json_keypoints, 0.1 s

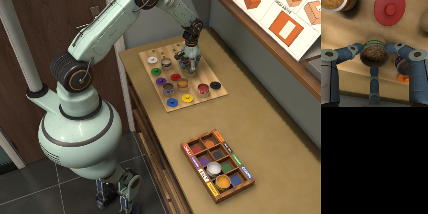R 552 -147 57, 0 0 -100, 69 72 0, 49, tips 0 -32 146, 28 16 146, -28 16 146. Base. Camera -448 -759 1090, 51 42 -75, 60 -80 -4
{"arm": {"points": [552.1, -146.7, 177.2, 528.5, -171.5, 57.2, 576.2, -122.0, 57.3], "thumb": [0.0, -32.4, 146.3], "index": [27.8, 16.1, 146.3], "middle": [-28.4, 16.2, 146.2]}, "base": [0.0, 0.0, 0.000]}

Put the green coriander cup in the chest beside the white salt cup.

{"arm": {"points": [552.1, -146.7, 179.2, 534.0, -165.9, 59.2, 570.8, -127.6, 59.3], "thumb": [0.0, -16.3, 140.8], "index": [7.4, 4.6, 137.6], "middle": [-8.2, 4.6, 137.3]}, "base": [0.1, 0.0, 0.000]}
